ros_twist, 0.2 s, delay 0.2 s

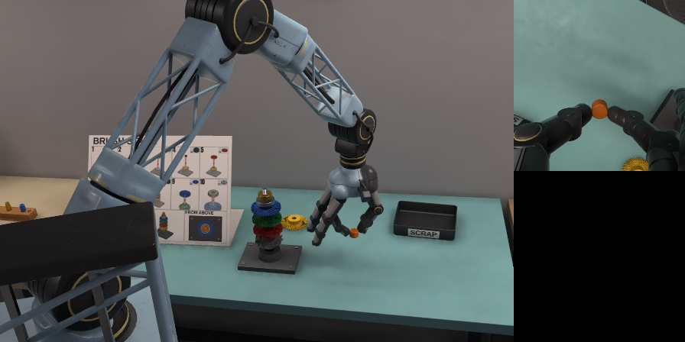R 440 -588 117, 1 -1 -100, 5 100 -1, 18, tips 0 -21 176, 30 99 175, 0 20 179, -30 99 175. Camera -808 -191 975, 88 -12 -47, -18 -98 -8

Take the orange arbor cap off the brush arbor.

twist: {linear: {x: -0.001, y: -0.002, z: -0.139}, angular: {x: -0.02, y: -0.02, z: 0.07}}
gripper: {position: 0.021}
thumb: {thumb_x: 0.000, thumb_y: -0.025, thumb_z: -0.002}
index: {index_x: 0.000, index_y: 0.005, index_z: -0.003}
middle: {middle_x: 0.000, middle_y: 0.025, middle_z: -0.001}
ring: {ring_x: 0.000, ring_y: 0.005, ring_z: -0.003}
